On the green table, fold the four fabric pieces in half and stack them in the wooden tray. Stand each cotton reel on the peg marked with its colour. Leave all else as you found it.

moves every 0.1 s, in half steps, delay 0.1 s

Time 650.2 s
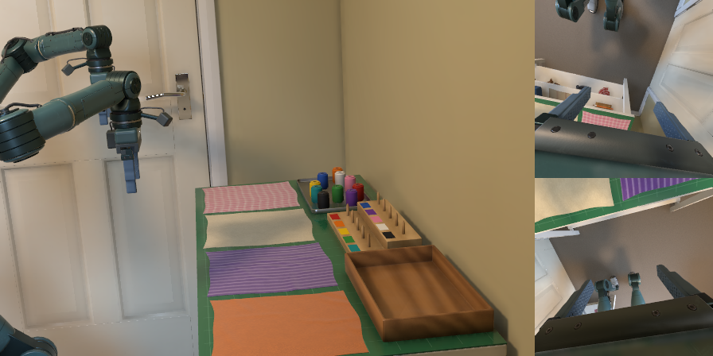C515 R423607653500600500510500401110e385563590 L389586754500600500490500599110e325544793

hold
B501499500
B503497500
B505494500
B507491500
B510488500
B513485500
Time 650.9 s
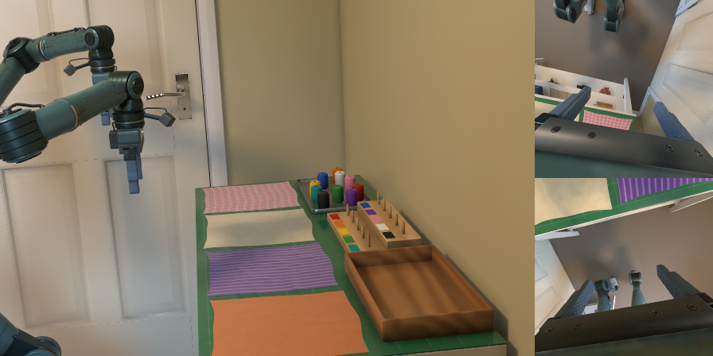C515 R426607650500600500510500401110e388563586 L392586752500600500490500599110e329544790

B515482500
B517479500
B519477500
B521475501
B523473501
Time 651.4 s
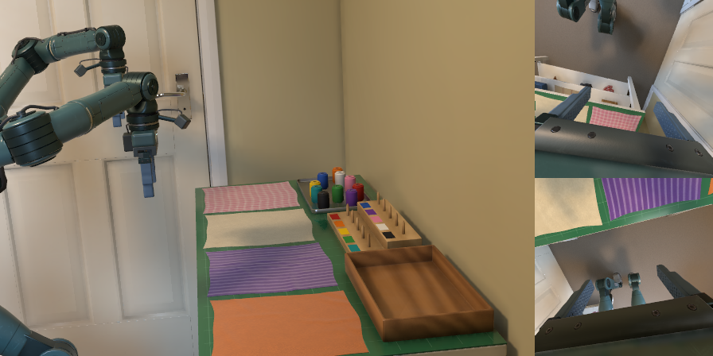C515 R436607640500600500510500401110e399563576 L402586741500600500490500599110e340544779

B525471500
B527469500
B528467500
B529465500
B530464500
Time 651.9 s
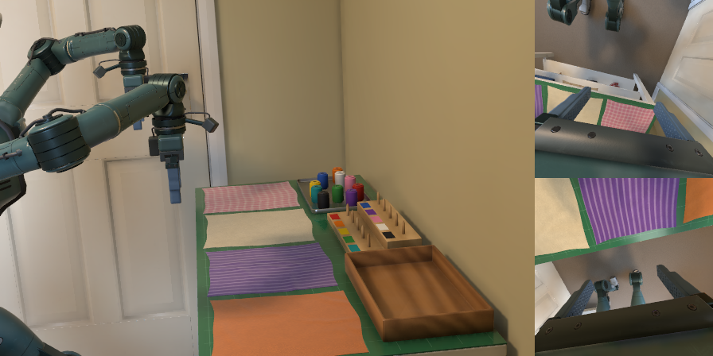C515 R453607625500600500511500401110e416563560 L419587726500600500490500599110e357544763

B531463501
B532463501
B533462500
B533461500
B533461501
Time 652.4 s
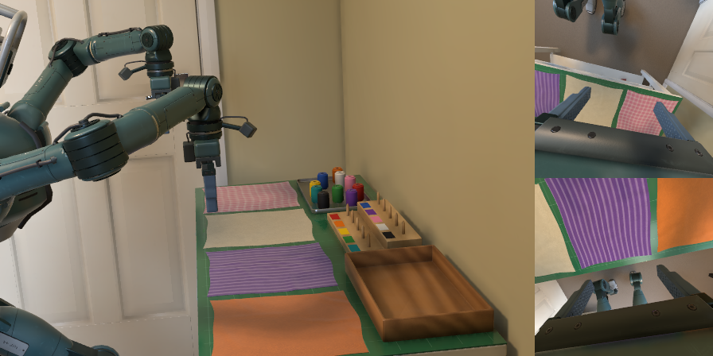C515 R471607608500600500511500401110e433563545 L436586709500600500490500599110e373544748

B532462501
B532462500
B532462500
B531463500
B530464500
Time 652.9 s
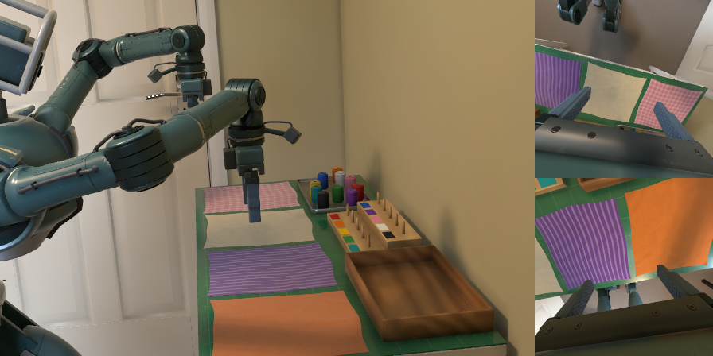C515 R493607587500600500511500401110e457563522 L459586688500600500489500599110e397544725

B529465500
B528467501
B527469501
B525471500
B523473500
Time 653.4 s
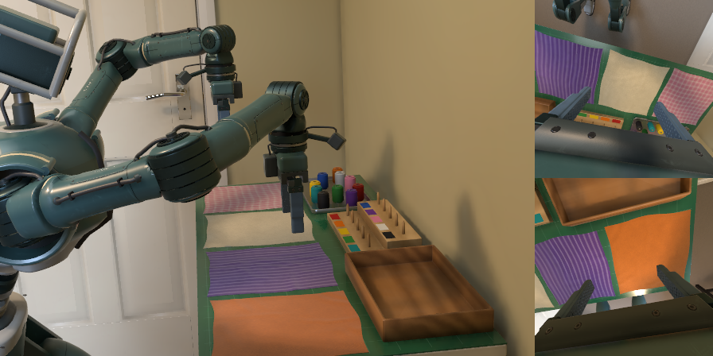C515 R511607571500600500511500401110e474563506 L476586672500600500489500599110e414544709

B521475500
B519477500
B517480500
B515483500
B512485500
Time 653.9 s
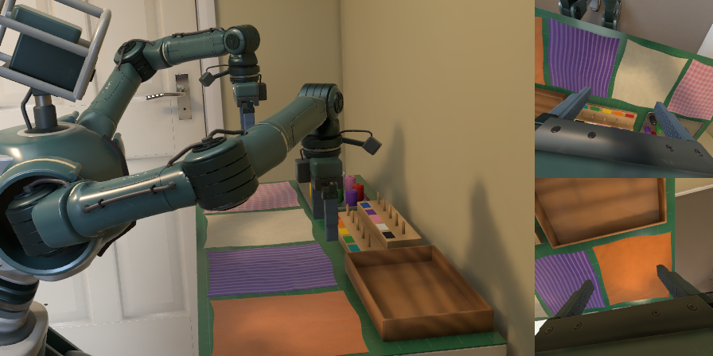C515 R523607559500600500511500401110e486563495 L488586660500600500489500599110e425544698

B510488501
B508491501
B505494500
hold
hold
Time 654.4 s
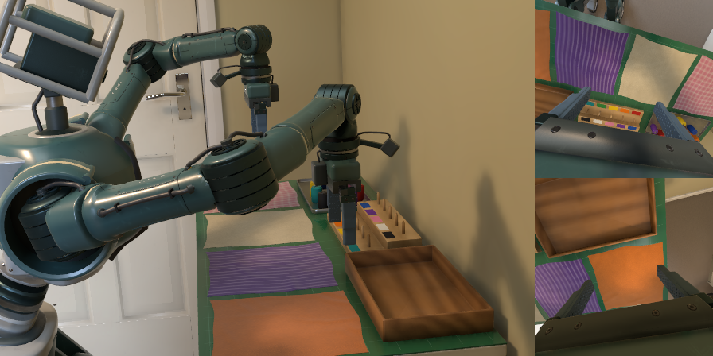C515 R528607555500600500511500401110e490563491 L493587656500600500489500599110e429544694

hold
hold
hold
hold
R499500499500502500460 L500502494500502500460
R491502487500516500460 L503510470500514500460
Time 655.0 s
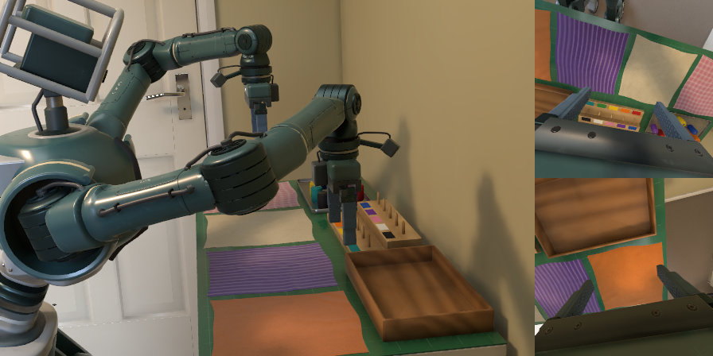C515 R528607555500600500511500401110e490563491 L493586656500600500489500599110e429544694

R483506475500528500460 L504518445500528500460
R481508471500534500460 L504520434500534500500
R481508474500534500460 L506520435500534500500
R481508474500532500467 L505524438500534500460e532488476
R481510474500532500500 L505524438499532501460e531488474
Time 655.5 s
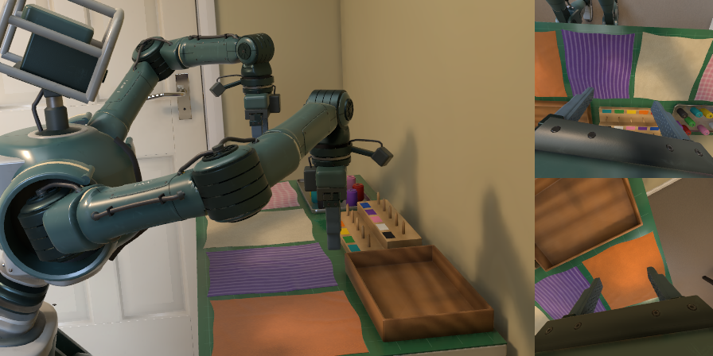C515 R523608549500600500484500401070e486564483 L494592641500600501517499599091e438541689

R481510474500532500500 L504522439497532500463e534492475
R483510475501530501500 L504522442499530499500e534496475
R484510477501530501500 L505524444500530500500e535496473
R484512477500530500500 L505524444500530500500e537498472
R485512478500528500500 L504524448500528500500e532500473
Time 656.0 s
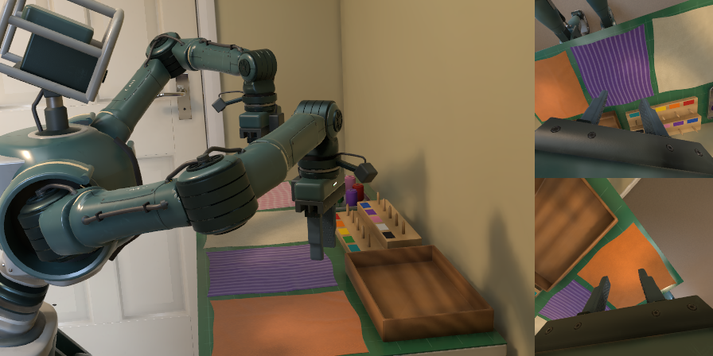C515 R518611542500600500457500410050e483565477 L495598626500600501543500590051e446540682

R484514479499528501500 L504524451497526500500e532502473
R484514479499528501500 L504524451497526500500
R485514481500526500500 L505524452500526500500
R485516481500524500500 L505526452500526500500
R487516482500524500500 L505526455500526500500
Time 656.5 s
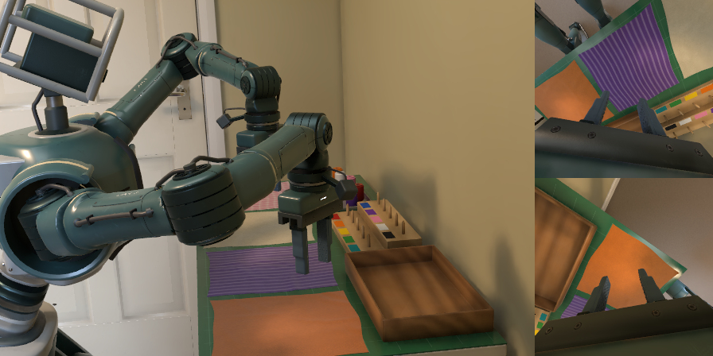C515 R514615536500600500433500426050e478567470 L496605610500600500567500574050e457541672

R487516482500524500500 L503526456500524500500
R488516484500524500500 L503526459499524499500e524506470
R486516485500524500500 L505528461499524499500e524506470
R488516487500522500500 L504526463500522500500
R488518487500522500500 L502526463500522500500
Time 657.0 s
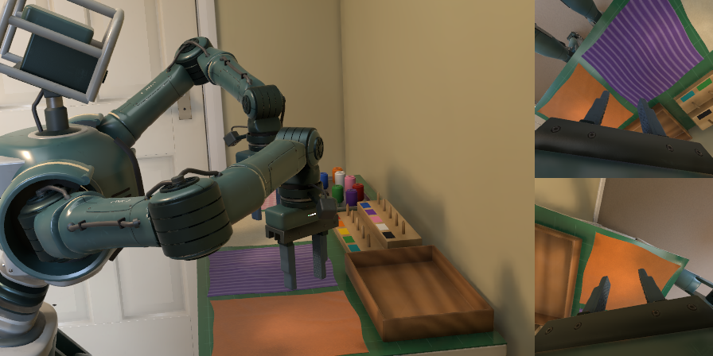C515 R510619532500600500419500441050e475569466 L497612600500600500581500558050e463543666

R488518487501522501500 L503526465500520500500
R489518488500520500500 L504528466500520500500
R491518490500520500500 L504528469497520500500
R490518493500518500500 L504528472499520499500
R490518493500518500500 L503526473500518500500
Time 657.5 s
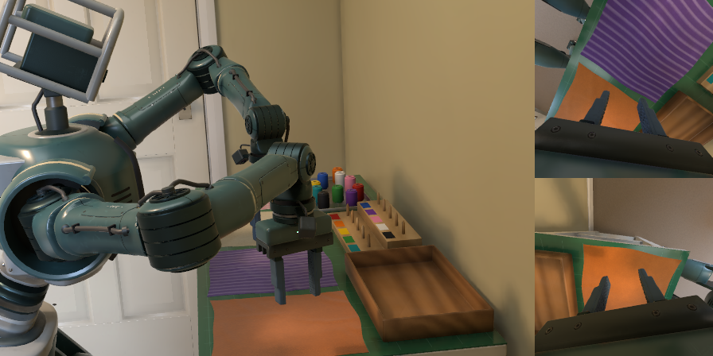C515 R507624529500600500409500459050e472571462 L497620590500600500591500541050e470547658

R492518491500518500500e492498494 L503526473500518500500
R492518491500518500500e492500494 L502528476500518500500e514512477
R492518494500516500500 L504528478500516500500e514510477
R490522495500516500500 L502530479500516500500e514514479
R493524495500516500500 L501530480500514500500
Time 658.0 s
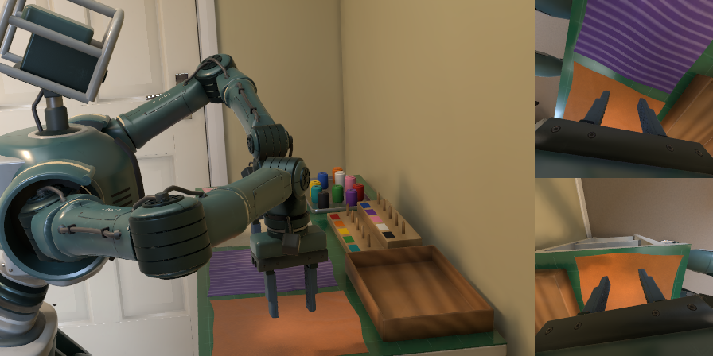C515 R504630527500600500403500477050e470572460 L498628582500600500597500523050e475552650

R493524495500514500500 L502530482500514500500
R493526495500512500500 L504530483499514499500
R494526497500512500500 L502532485499512499500
R496526498500512500500 L501532486500512500500
R496526498500512500500 L502530487500512500500
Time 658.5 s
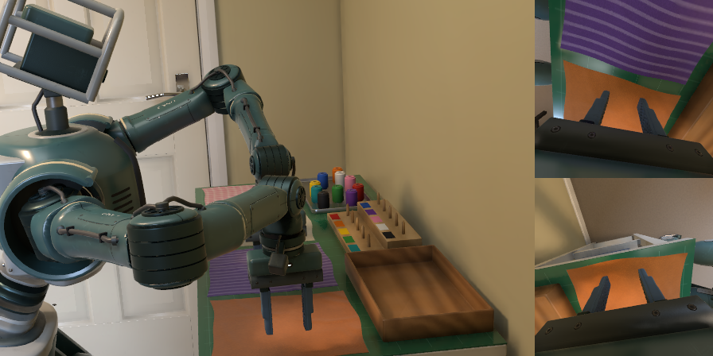C515 R502637526500600500401500490050e469575459 L499637577500600500599500510050e479558645

R496516498 L502518493
hold
hold
hold
R501506501 L500506500
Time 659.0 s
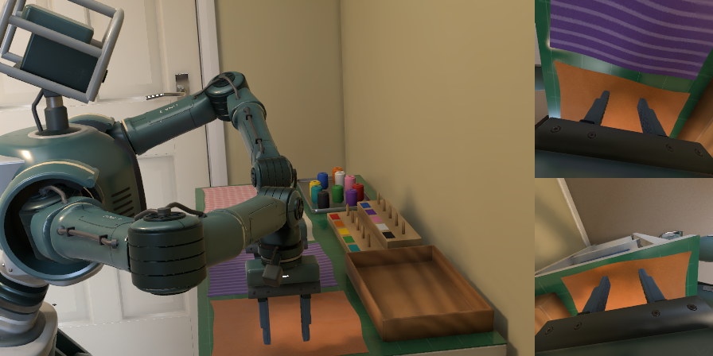C515 R502640525500600500400500494050e469576459 L499640576500600500600500506050e479559644

R501512501 L500512500
R501516501 L500518500
R500518503 L501518501
R500516503 L500516503e502502496
R500514503 L499514501
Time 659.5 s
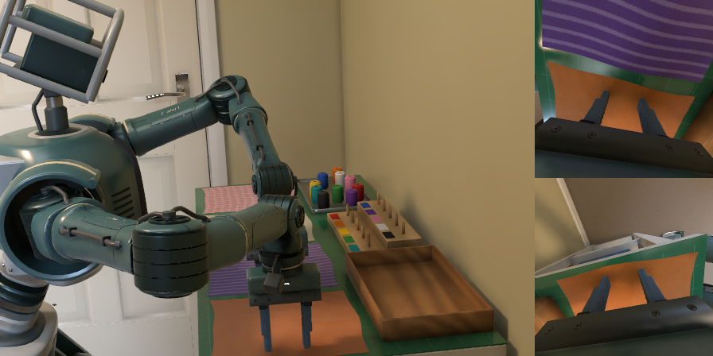C515 R502644526500600500400500494050e470578459 L499644576500600500600500506050e480561644

R501508501 L500508500
hold
R500500500
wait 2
R500502500 L500502500
R500506500 L500506500
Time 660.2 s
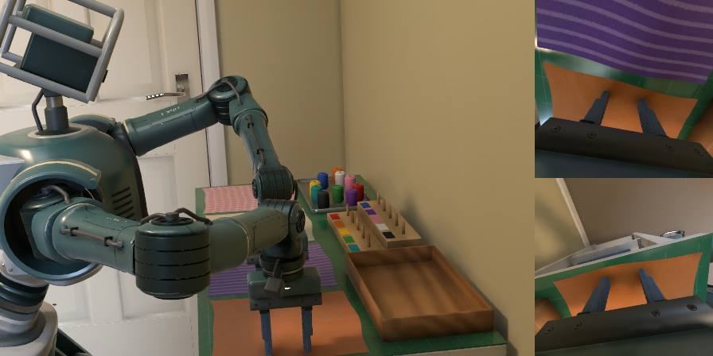C515 R502645526500600500400500494050e470578459 L499645576500600500600500506050e480561644

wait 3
R500502500
R500504500
hold
hold
R500504500500500500490 L500504500500500500490
hold
hold
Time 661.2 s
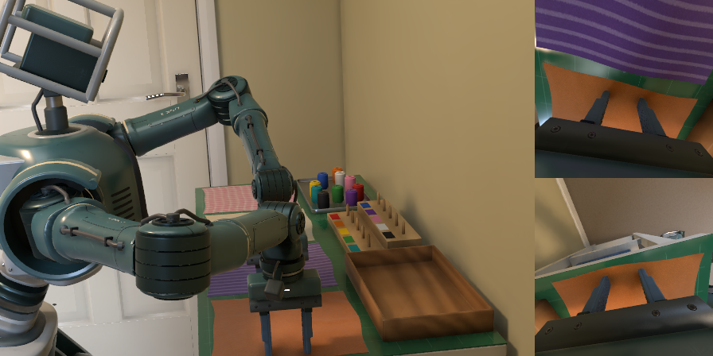C515 R502646526500600500400500494045e471578459 L499645576501600500600499506041e480561644

R500504500500500500497
R501504499500500500490
hold
R500504500500500500510
hold
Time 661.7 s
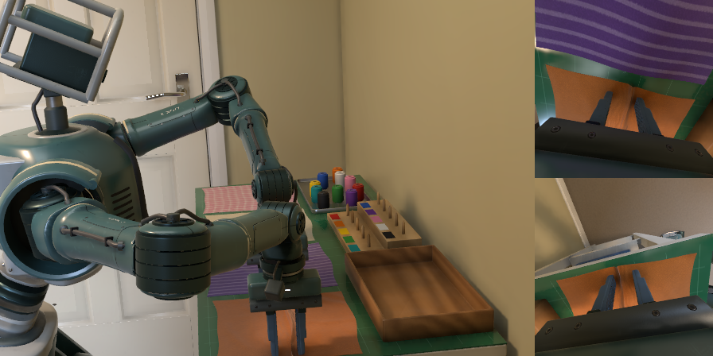C515 R502646526500600500400500494030e471578460 L499645576500600500600500506040e480561644

hold
hold
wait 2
R500504500500500500490 L500504500501500501490
hold
hold
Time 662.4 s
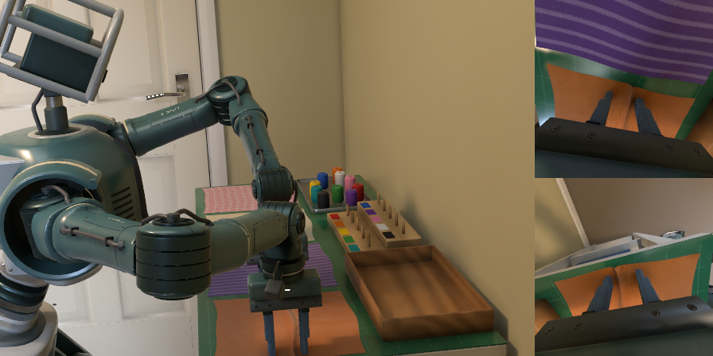C515 R502646526500600500400500494037e471578460 L499645576500600500600500506036e480562643

hold
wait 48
R501504499500500500490 L497504500499500501490
hold
hold
R500504500500500500497 L500504500
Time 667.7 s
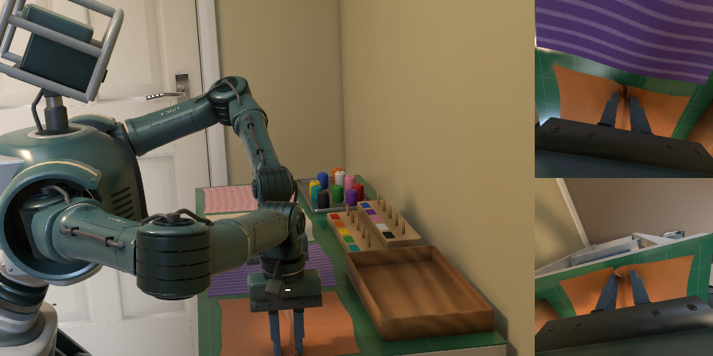C515 R502646526500600500400500494021e471578460 L499645576500600500600500506020e480562644

hold
hold
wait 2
R499504499501500501491 L500504500500500500490
R499504499501500501491 L500504500500500500490
R501504499500502500495 L499504501500500500491
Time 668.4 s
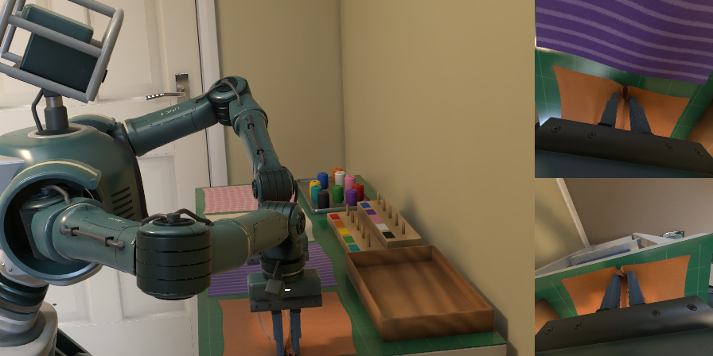C515 R502646526500600500400500493008e471579459 L499645576500600499600500506014e480562644

L499504501501500501495
R500504500500500500500 L499504501501500501495
hold
hold
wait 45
R499488499 L500488500
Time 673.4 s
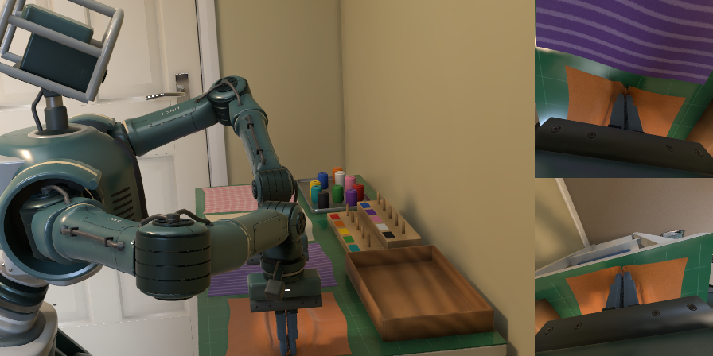C515 R502646526500600500400500494002e471579459 L499645576500600500600500506003e480562643

R499472499 L500472500
R500462500 L500462500
R500460500 L499462501
R500462500 L500462500e490476504
R500460500e496482498 L501460501
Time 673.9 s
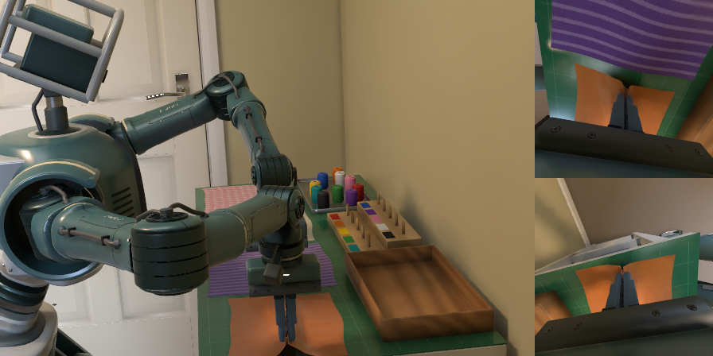C515 R502638526500600500400500494002e469576459 L499637576500600500600500506003e478557645

R501460499e496480498 L501460501
R501460499e496482498 L500460500
R500460500 L500458500
R500458500 L500458500
R503456500 L504456502
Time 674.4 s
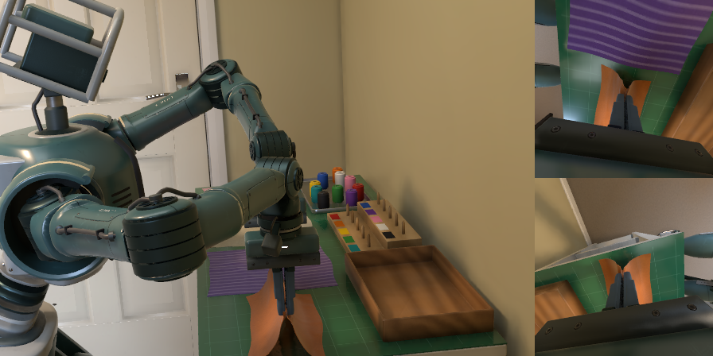C515 R502627526500600500400500494002e469572459 L499627576500600500600500506003e476552646

R506456503499500499500 L506456503500500497500
R512454508499498496500 L510454507500498497500
R515454511500498494500 L512454510502498496500
R519454512500498494500 L516454512500498494500e484476506
R522454512500498494500 L518454514502498493500
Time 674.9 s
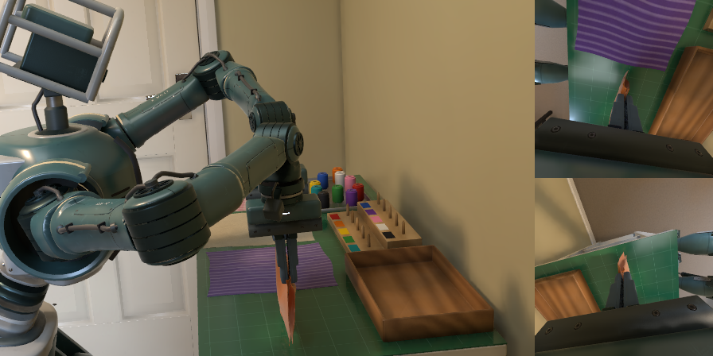C515 R505613528503600500400503493002e470566462 L501613578503600500600497507003e473546648

R523450514502496493500e506474516 L521452516502498493500
R523454514500496492500 L519454515502496493500
R517472509 L512470510
hold
hold
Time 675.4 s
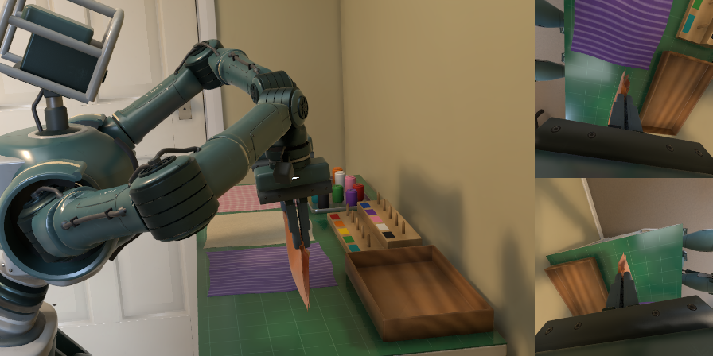C515 R510603531509600501401509491002e472562465 L506602581508600501599492510003e470543649

hold
hold
hold
hold
L500500500
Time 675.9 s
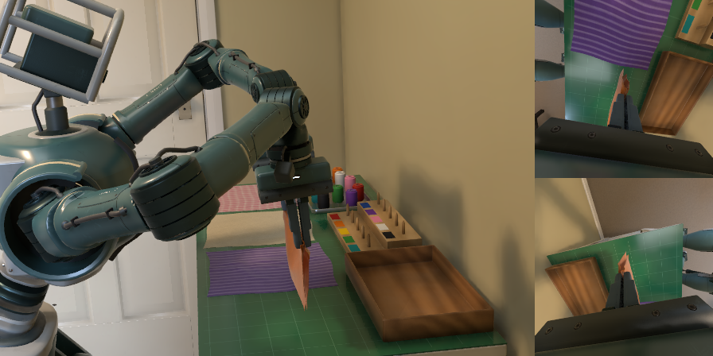C515 R510603531509600501401509491002e472562465 L506602581508600501599492509003e470543649

hold
hold
L500500500
hold
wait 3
R526496514502500493500 L528498515502500493500
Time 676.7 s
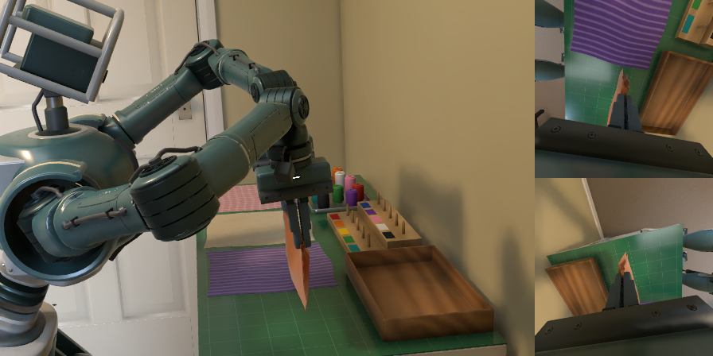C515 R510603531509600501401509491002e472562465 L506602581508600501599492509003e470543649

R554494529502500487500 L554496529502500487500
R564496534502500487500 L562496535501500486500e498502513
R561496531502500487500 L559496532501500486500e498500510
R560496529502500485500 L558496531503500486500e500504506
R558496528501500486500 L558498528503500486500e503506503
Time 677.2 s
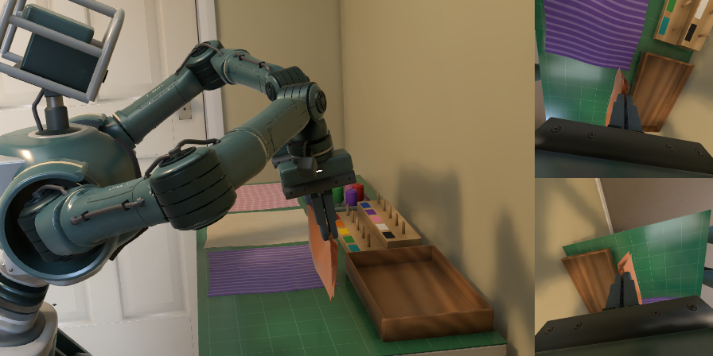C515 R525602538519598502402519491002e479560473 L520601588519598502598481509003e470544652

R558498525501500486500 L557498526502500487500e503506503
R558498525502500485500 L556498525502500487500
R557498521502500487500 L556498522502500487500
R554498518502500487500 L553500519502500487500
R553498514502500487500 L552500515502498487500
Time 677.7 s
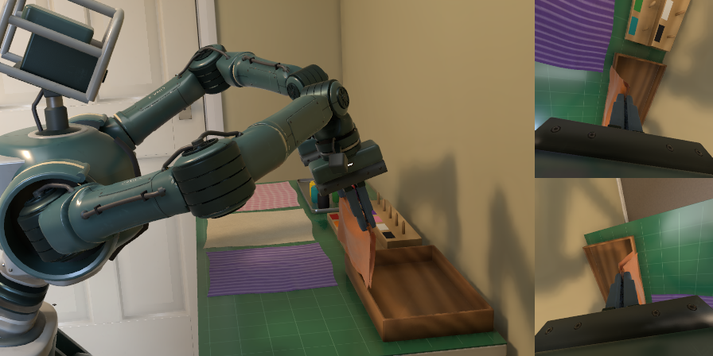C515 R541601544531595503405531491002e484560481 L536601595531595503595469509003e472547652

R553498511502500487500 L552498512502500487500
R553500508502500487500 L552498509502500487500e506506486
R552502506501500486500 L553502508502500487500e508506482
R552502506501500486500 L553502508503500486500
R555502507501500486500 L553502508503500486500
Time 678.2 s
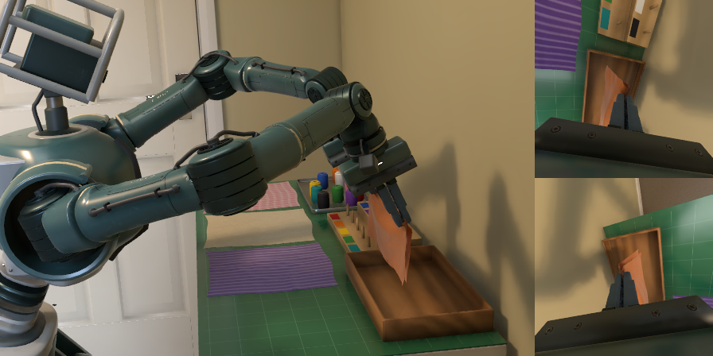C515 R555601547542591505410542492002e487562486 L551601597541591505591458508003e475550647

R554504505502500487500 L552504506501500486500
R548506505502500487500e508500517 L548506508502500487500
R544506506502500487500e508500517 L544506506500500489500
R542504505500500489500 L541508506502500490500
R535508503500500492500 L535510506502500493500
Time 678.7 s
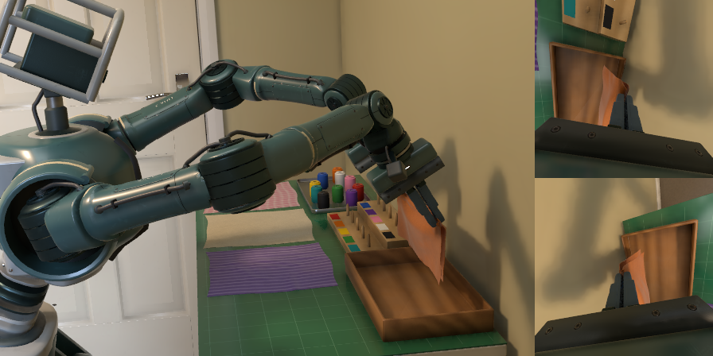C515 R568602548551586506414551492002e489563490 L563602598551586505586449508003e477553644

R530510503 L528510504
R524510502 L522510504500498497500
R518512502 L520512504
R515516502 L515516502
R516518499 L515518502
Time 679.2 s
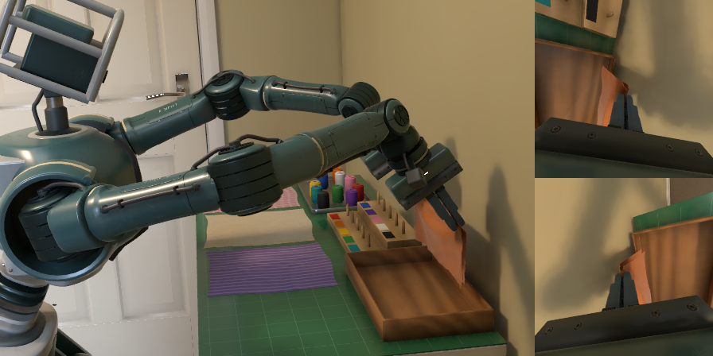C515 R575605549554584506416554492002e492565495 L571605599554584506584446508003e480558640

R514520501 L514520503
R511522500 L511522500
R508524500 L507522502e503508494
R506522500 L504522502e502504496
R503512500 L503512500
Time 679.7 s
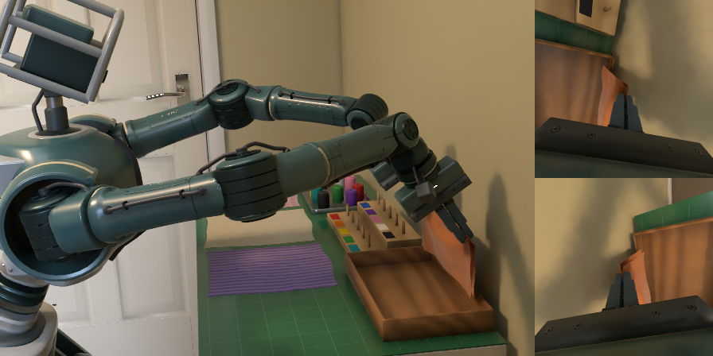C515 R579612550554584506416554492002e493569497 L574611600554584506584446508003e481563637

hold
R499500499
hold
hold
hold
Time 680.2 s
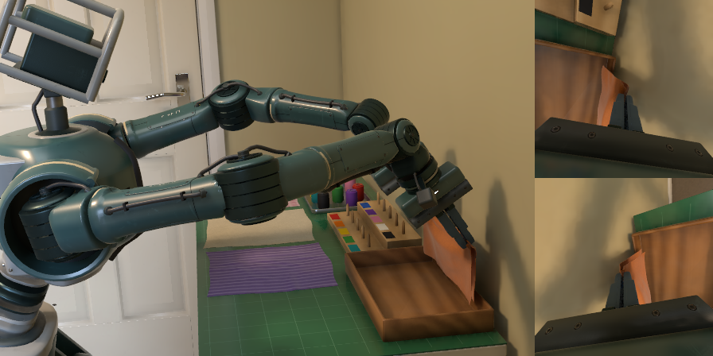C515 R579613549554584506416554492002e493569497 L574612600554584506584446508003e481563637

hold
hold
hold
hold
hold
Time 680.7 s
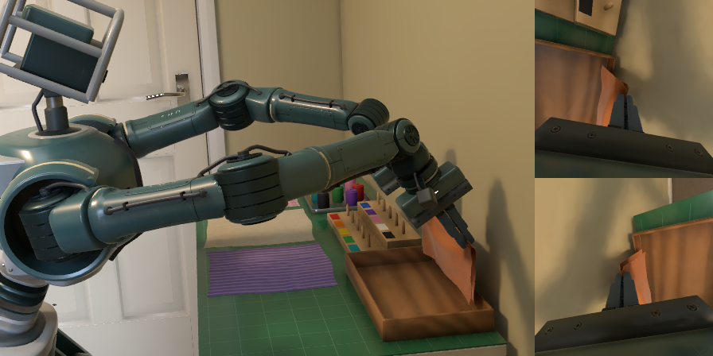C515 R579613549554584506416554492002e493569497 L574612600554584506584446508003e481563637

R502508496 L501510499
R503518494 L502518496
R502522493 L502522493
R502520493 L502520493
R502518496 L502520496
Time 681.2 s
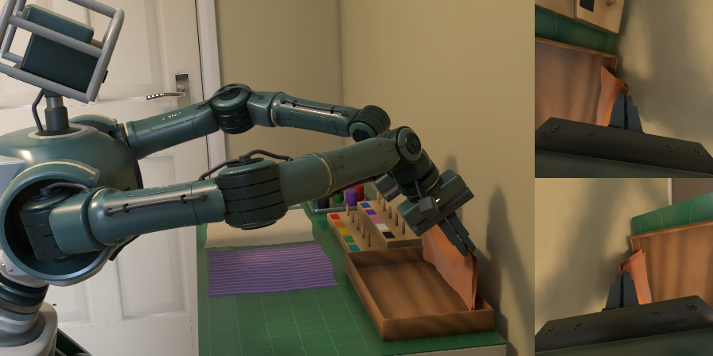C515 R579616548554584506416554492002e493570496 L575616599554584506584446508003e482564636

R500518497 L499518499
R493518498 L492518500
R485518498 L486518499
R480516496500500503500 L479516498500500503500
R476516495 L476516498
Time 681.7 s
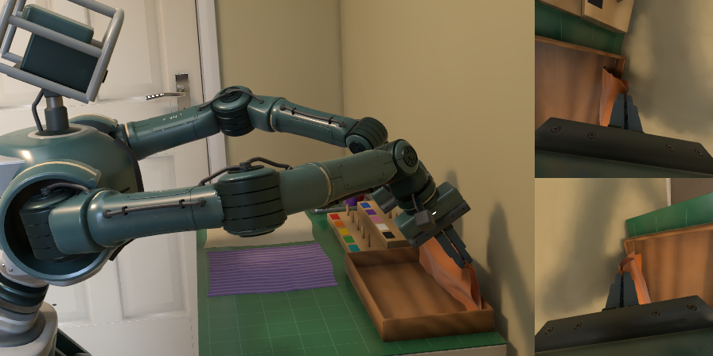C515 R577622548553584506416554492002e493573493 L572621598553584506584446508003e482566638

R475518496500500503500 L476518498500500503500
R478518496500500503500 L479518498500500503500
R479520498500500503500 L479518498500500503500
R480520496500500503500 L479518498500500503500e497494508
R480520496498500504500 L479520498500500503500e498492504
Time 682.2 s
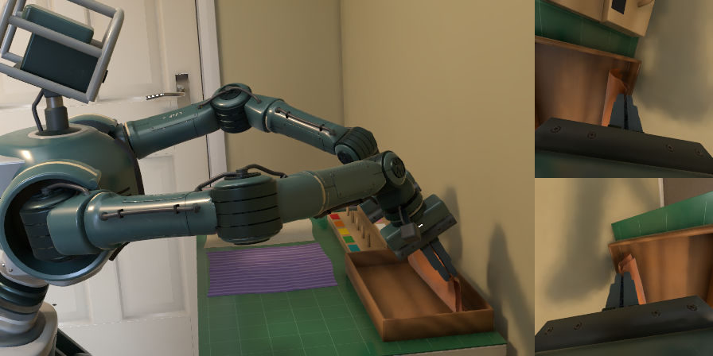C515 R570627547551586506415552492002e491574489 L566626597551586506585448508003e481565642

R479520498 L479520498500500506500
R480520496498500504500 L479520498
R480520496 L479520498500500506500
R480520496500500506500 L480520499
R480520496 L480520496500500506500
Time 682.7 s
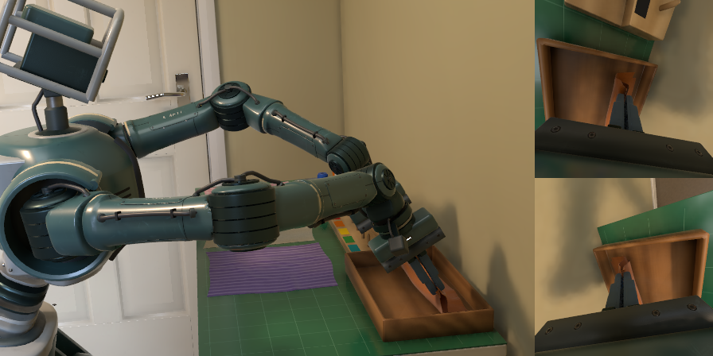C515 R565632546548588506413548492002e490575486 L560632596548588505587452508003e481565644

R479520498498500504500 L480520496
R480518496498500504500 L480518499498500504500
R482516498500500506500 L480518499500500506500
R482516498500500506500 L482518498
R482516498498500504500 L482516498501500504500
